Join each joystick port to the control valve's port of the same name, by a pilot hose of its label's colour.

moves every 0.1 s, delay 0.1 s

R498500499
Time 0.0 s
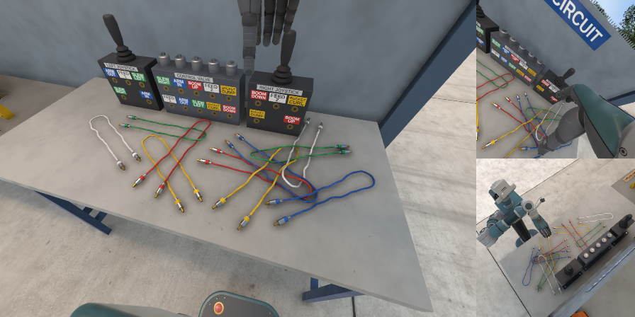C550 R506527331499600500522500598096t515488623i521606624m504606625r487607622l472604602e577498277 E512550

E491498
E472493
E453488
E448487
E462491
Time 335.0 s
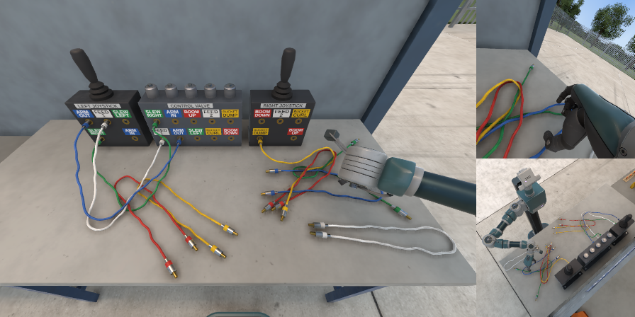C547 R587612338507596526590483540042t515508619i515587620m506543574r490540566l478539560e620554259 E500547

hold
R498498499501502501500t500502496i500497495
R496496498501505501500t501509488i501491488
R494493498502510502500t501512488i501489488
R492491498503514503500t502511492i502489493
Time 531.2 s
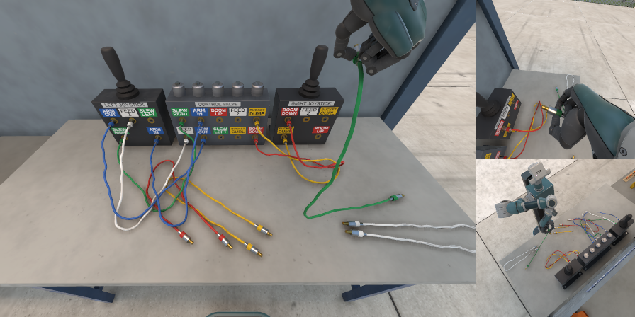C547 R547528332496587549595518475001t516536605i519559607m506545563r490543556l478542551e585492266 E500547

B500557500
R498499499 B501562500
B501562500
B500558500
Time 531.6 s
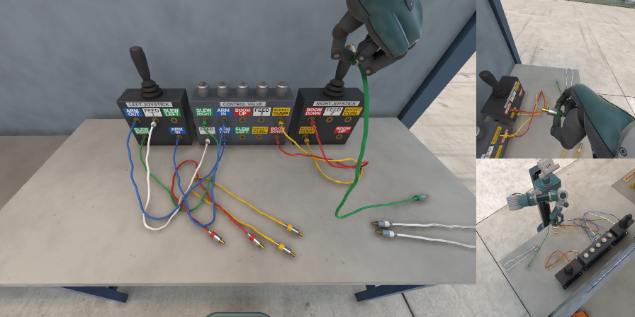C547 R546528332497587549595517475000t514536605i519559607m506545563r490543556l478542550e587492267 E500547

B500551500
Rt508524482 B500541501
B500528501
B500513500
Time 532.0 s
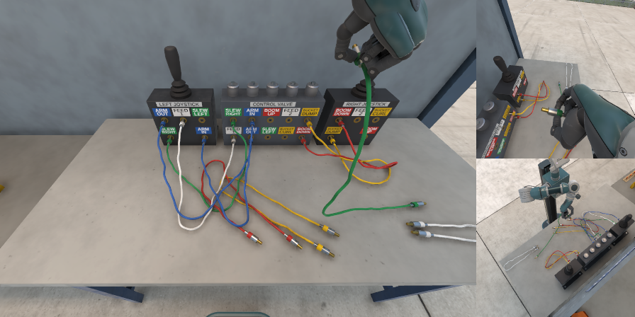C547 R547528332497587550595518475000t514536605i519559607m506545563r490543556l478542550e589492266 E500547

hold
hold
hold
hold
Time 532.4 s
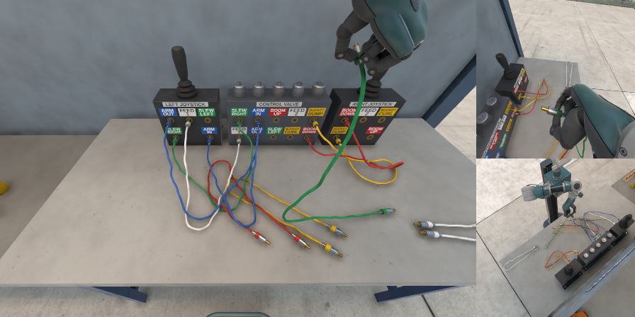C547 R547528332497587549595518475001t515536605i519559607m506545563r490543556l478542550e588492266 E500547

hold
hold
hold
hold
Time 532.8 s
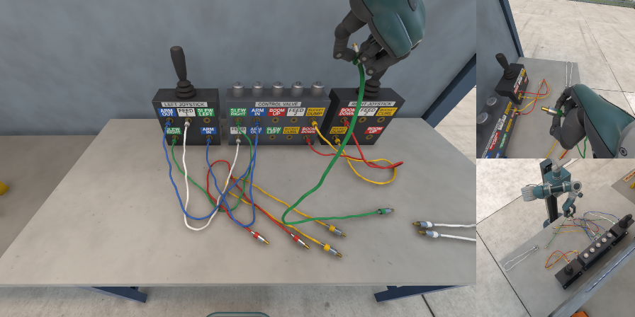C547 R547528332497587549595518475001t515536605i519559607m506545563r490543556l478542550e587492266 E500547

hold
hold
hold
hold
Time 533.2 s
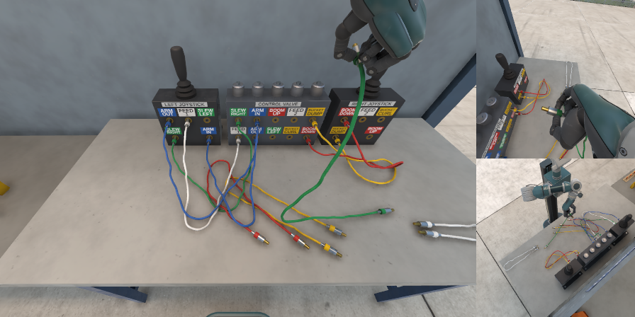C547 R547528332497587549595518475001t515536605i519559607m506545563r490543556l478542550e587492266 E500547

R495499499500499500500
R491500500
R484500501500497500500
R479500502500496500500
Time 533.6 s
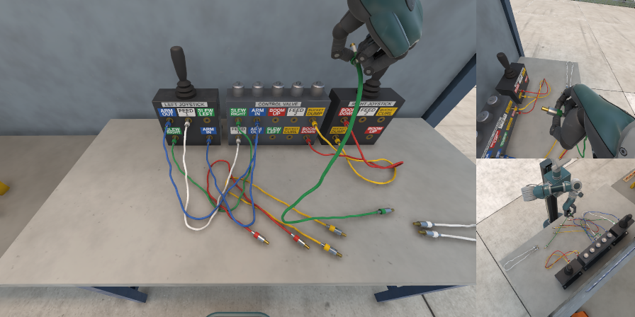C547 R545528332496587549595518476001t515536605i519559607m506545563r490543556l478542550e586492267 E500547

R472500503500495500500
R466502504500494500500
R459504505500493500500t508525483i506474480e475492513
R454505505500492500500e467487508
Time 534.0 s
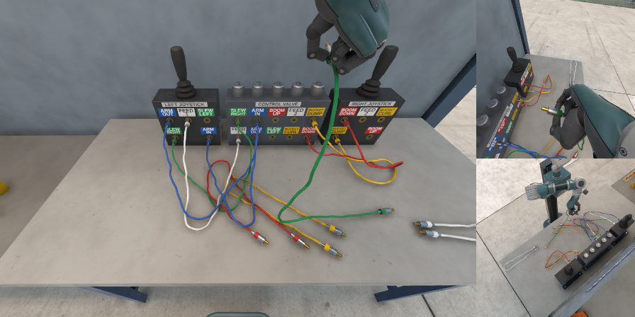C547 R534529334493587549597518483001t515536605i519559607m506545563r490543556l478542550e580490271 E500547

R449506506500492500500e461485507
R447508506500492500500e460490511
R446510508500493500500e460497517
R447512509500494500500e460501519
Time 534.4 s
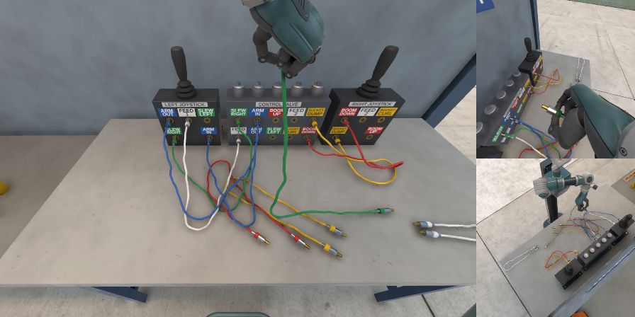C547 R514532337488587548598517493001t518536605i518559607m506545563r490543556l478542550e564484275 E500547

R447513509500495500500e459504518
R448515508501496501500e458506517
R450520509501496502500e460510517
R453526510500497503500e464513518
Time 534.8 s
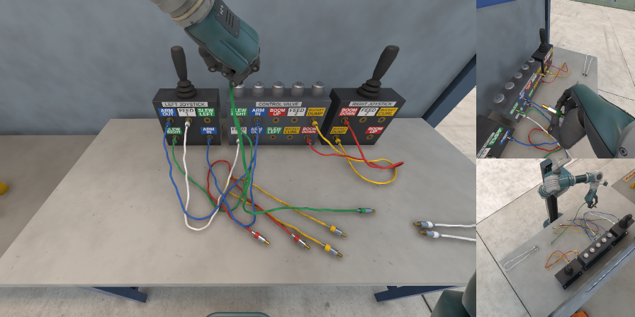C547 R492537341485587547599517500001t518536605i518559607m506545563r490543556l478542550e547485282 E500547

R457532510500497504500e468518521
R461536511500498505500e477528529
R468541513500498506500e486540537
R475544515500499506500e493549540
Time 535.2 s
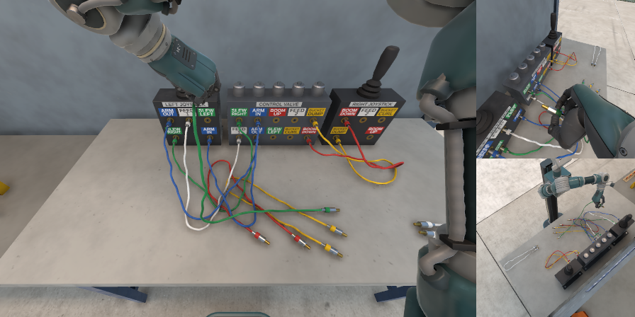C547 R476548345479586546598521504001t518536605i518559607m506545563r490543556l478542550e533493292 E500547

R486547517500500507500e501551537
R496549519500501507500e507544528
R506549521500503507500
R511548521500503506500
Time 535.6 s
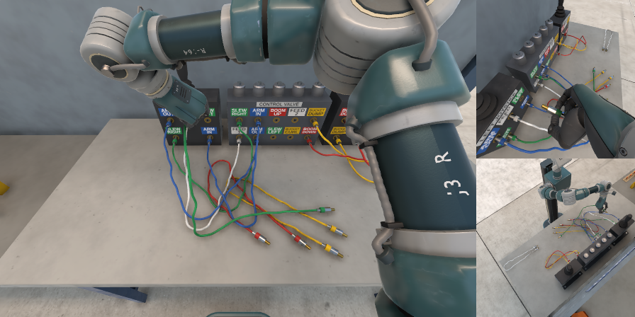C547 R467570353471584546595531504001t518536605i518559607m506545563r490543556l478542550e533513306 E500547

R512545524500502505500
R510541527
R505534527500501501500
R500526524
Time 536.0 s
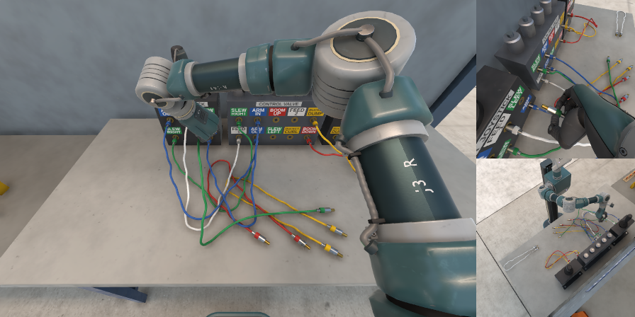C547 R471589364466582546593537501001t518536605i518559607m506545563r490543556l478542550e536524311 E500547

R497517518501500500500
R497510511e494515504
R499503505
Rt504525484
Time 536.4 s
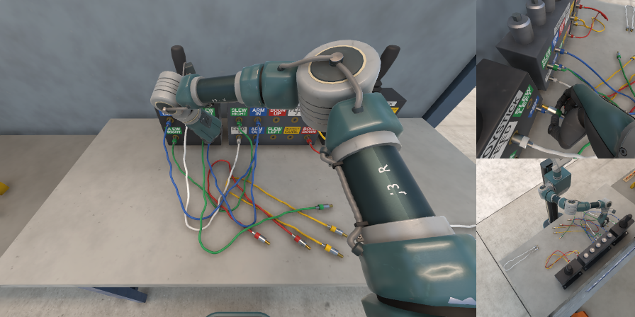C547 R471597372467582547593538501001t518536605i518559607m506545563r490543556l478542550e533532313 E500547

hold
R499499499
R499500500
R498501502498499500500
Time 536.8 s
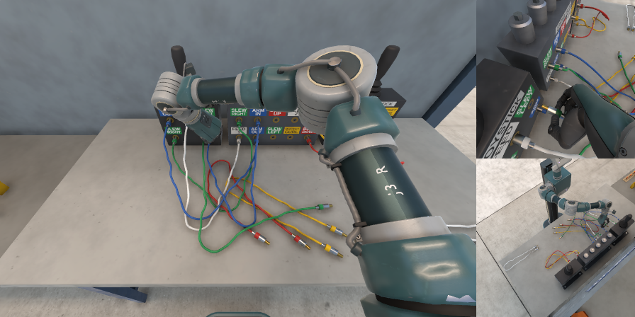C547 R471598373467582547593538501001t518536605i518559607m506545563r490543556l478542550e533532314 E500547

R498502505496498500500e497512503
R497503507496497500500e497515503
R498504508497498500500e496516503
R498502507498499500500e495512502
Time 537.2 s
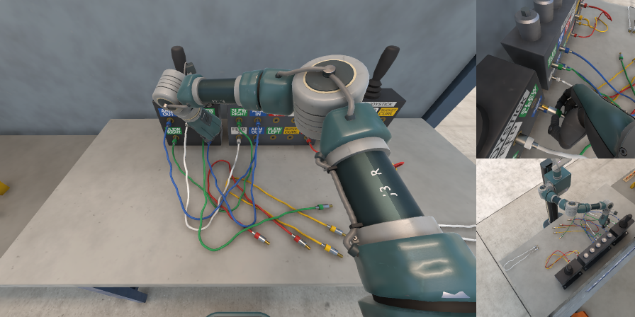C547 R470599375466584543593538501001t518536605i518559607m506545563r490543556l478542550e532536314 E500547

R499500506e497510501
R499499505e497509501
R500500505e497509501
R500499504e498509501
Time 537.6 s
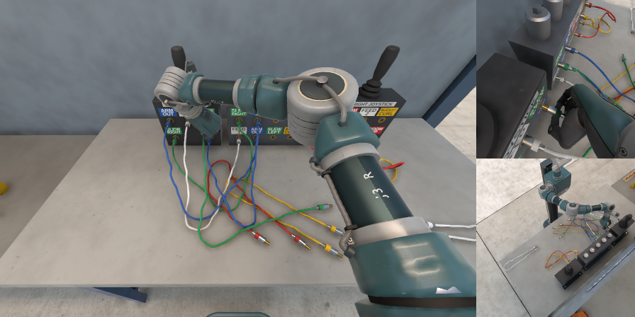C547 R470600378465585540593538501001t518536605i518559607m506545563r490543556l478542550e531540315 E500547

R500500503e498509501
hold
hold
hold
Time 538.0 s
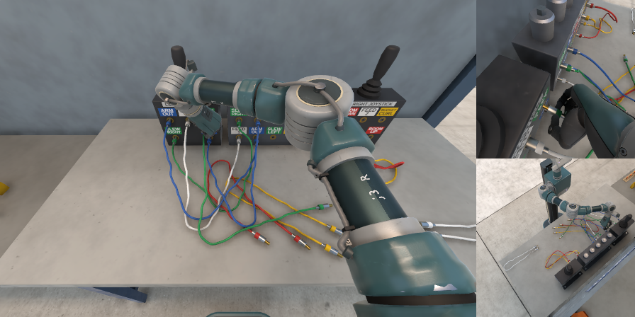C547 R470600380465585541593538501001t518536605i518559607m506545563r490543556l478542550e531543315 E500547

hold
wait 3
R500499501
R500497502t503524484i506474479e497506501
R500496502501501500500e499509501
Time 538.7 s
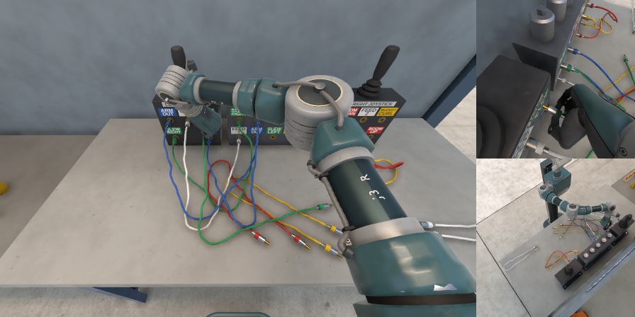C547 R470600380465584541593538501001t518536605i518559607m506545563r490543556l478542550e531543315 E500547

R500497502e498507501
R499497504501501500500e497506500
R498497507e493507500
R497497510501500500500e492506499
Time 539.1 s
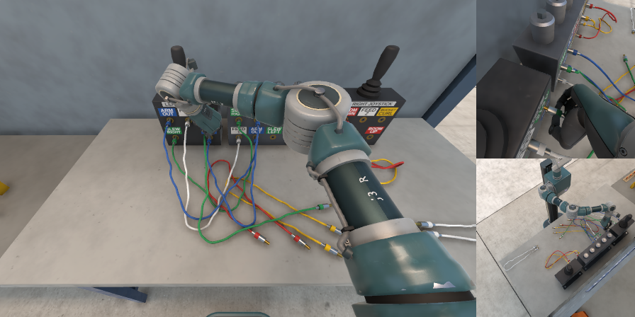C547 R470599381466584542593538500001t516536604i518559607m506545563r490543556l478542550e531546316 E500547

R497498512e490506499
R497497514e488505499
R496498514t506525483i507472480
R496498513
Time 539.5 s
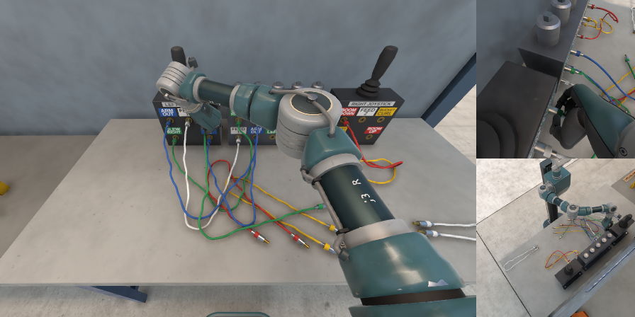C547 R469599385466584542593538500000t515537603i518561607m506545563r490543556l478542550e527548317 E500547

R496498513
R498498511
R499498510
R499499506
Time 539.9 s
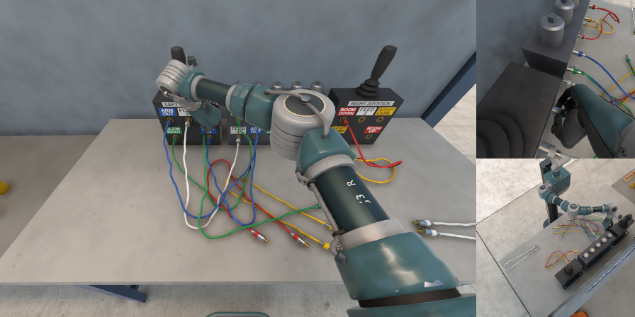C547 R469598387466584542593538500000t513540603i518563608m506545562r490543556l478542550e525548317 E500547

R500499503
R499499502
hold
hold
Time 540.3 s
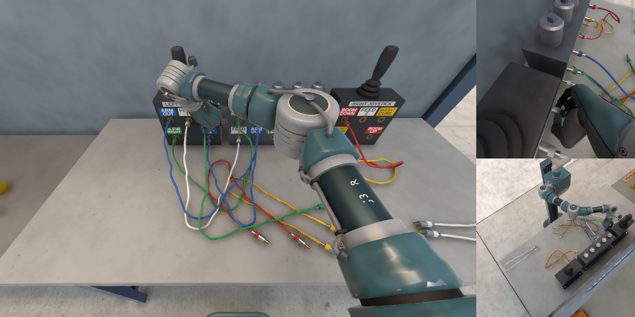C547 R469598386466584542593538500000t514539603i518563608m506545562r490543556l478542550e527548316 E500547

R499499500t507522485i507471480
R499499498t506515491i505476486m500500502r500499502l500499501
R499499497t504501499i502491495m500498507r500499503l501498505
R499498497t503490504i500502500m500500508r500498508l501498508
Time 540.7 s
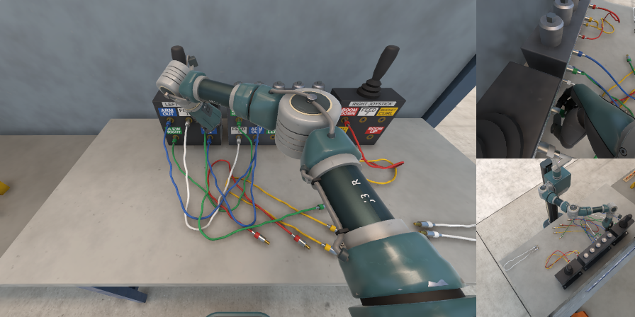C547 R470598385466584542593538500000t515539603i518562608m506545563r490543556l478542551e528548316 E500547

R498493496t502489504i499505500m500501507r500499505l501498507
R498487494t502489504i499505500m500501508
R502479489t500495500i499503499r500500502l500500502
R507473483t500499499m500499503
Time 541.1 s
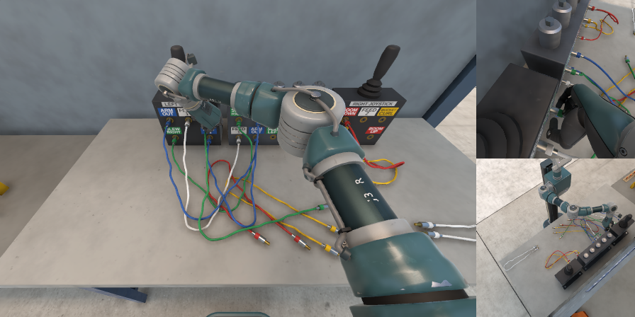C547 R470596383466584542593538500013t517528607i517567608m506544572r490541563l479539558e529546315 E500547

R516471474500503499500t499501499i500499500r500500502l500500501
R525472466500507498500m500500499e529478498
R534480461500513496500t500501500i500498500r500499501e529467494
R540489458499519494500r500499501e524460490
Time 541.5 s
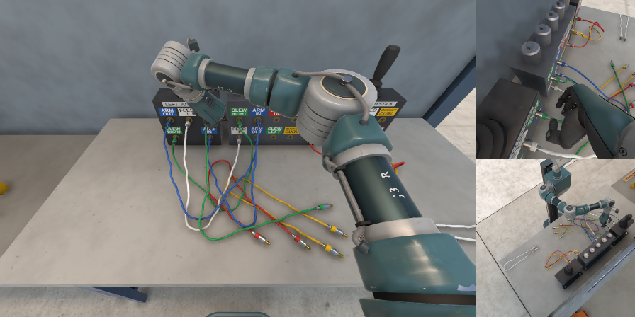C547 R476585374468584544593537496014t517527607i517567608m506544575r490541565l479539560e539539315 E500547

R542499457499524493500e517463489
R542505459498526492500e512469489
R542510461497527492500e511478491
R543513463497528492500e511484492
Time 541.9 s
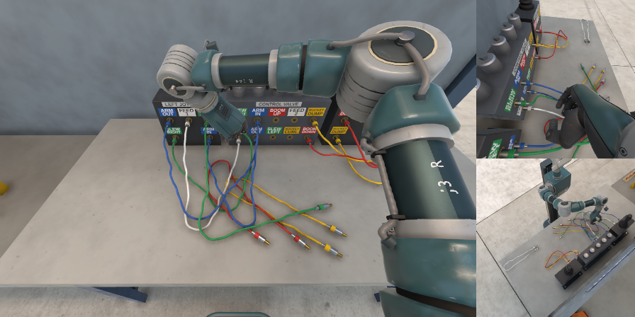C547 R494583357490586550590529468012t517528607i517566608m506544574r490540566l479539560e548524311 E500547

R543516465496528493500e512490494
R542518466496528493500e515496496
R542520467495527494500e514496496
R542522468495527494500e518500496
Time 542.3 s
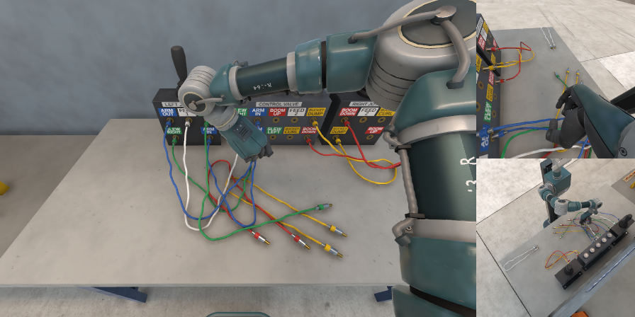C547 R510588344514588546576520438012t517528607i517566608m506544574r490540566l479539560e554519308 E500547

R543523469494526495500e525507497
R543525470494525495500
R544527471494523496500
R543529472495520497500e537522495
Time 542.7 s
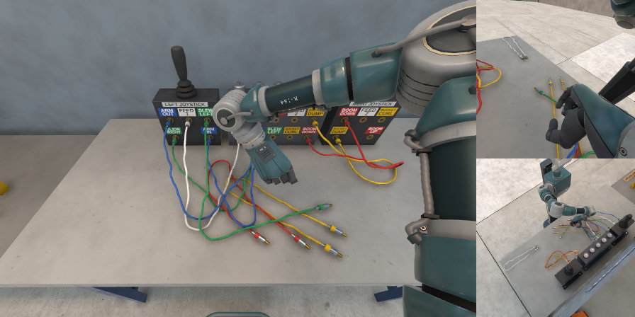C547 R532599329538588527545508411012t517528607i517566608m506544574r490540566l479539560e563520306 E500547

R540528475496515498500e537522493
R534526480498509499500
R524520487499504500500
R515514493
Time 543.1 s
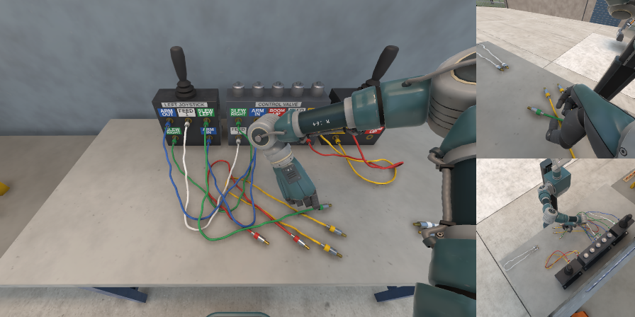C547 R549611319545588513524502403012t517528607i517566608m506544574r490540566l479539560e577529304 E500547

R506507497
R501502499
hold
hold
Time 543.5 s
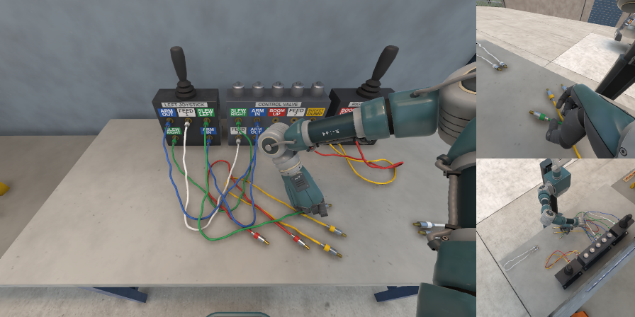C547 R553616317545588512523502403012t517528607i517566608m506544574r490540566l479539560e581531303 E500547

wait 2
R506504500
R513509501
R518517502
R517522503500500499500
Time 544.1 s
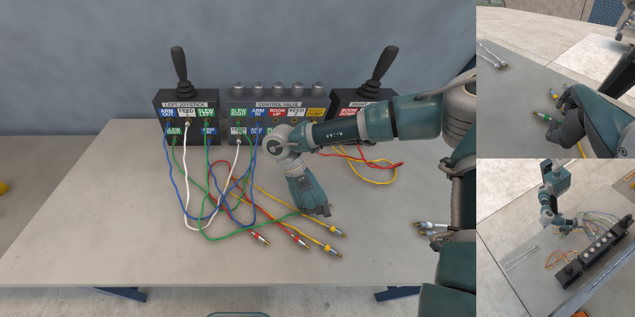C547 R557618318545588512523502403012t517528607i517566608m506544574r490540566l479539560e583532302 E500547

R512523503
R506520502e503517502
R502514500e504517501
R500509499e504513500
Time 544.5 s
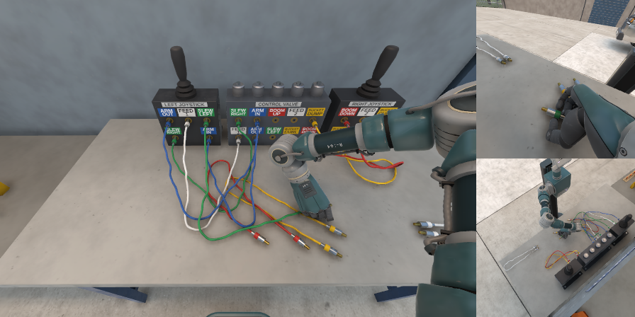C547 R562627319546588512523501403012t517528607i517566608m506544574r490540566l479539560e584537302 E500547

R499504499e502506500
Re501504500
Rr500500501
Rm499500501
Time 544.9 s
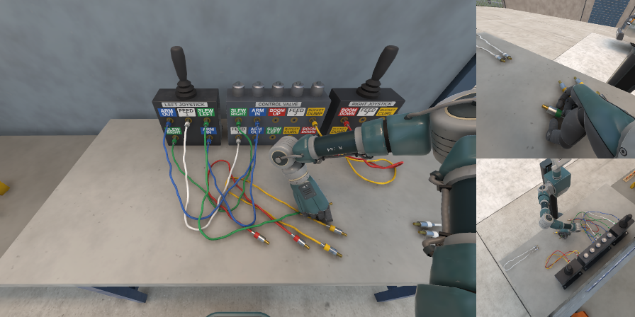C547 R562628319545588512523501403012t517528607i517566608m506544573r490540566l479539560e586541303 E500547

hold
Rm500499502
R500501499t500505500i500495500m500500501
R500499499
